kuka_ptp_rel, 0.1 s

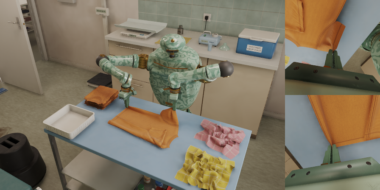R joints 121 50 -102 125 -116 100 -42, 456 -192 32, 2 1 -100, 100 -7 2, 3. L joints 148 35 -119 128 -90 85 -21, 416 144 92, 1 4 -100, -97 -22 -2, 4. Torso joints 167. Base. Camera 1655 619 1001, -74 -42 -52, -49 87 -2

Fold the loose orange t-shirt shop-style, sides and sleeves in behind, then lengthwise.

R: PTP_REL {A1 0.10, A2 -0.38, A3 0.04, A4 -1.19, A5 0.88, A6 0.44, A7 -1.10}
R: GRIP(4.0)
L: PTP_REL {A1 -0.01, A2 -0.66, A3 0.00, A4 -2.45, A5 0.73, A6 1.28, A7 -3.91}
L: GRIP(3.2)
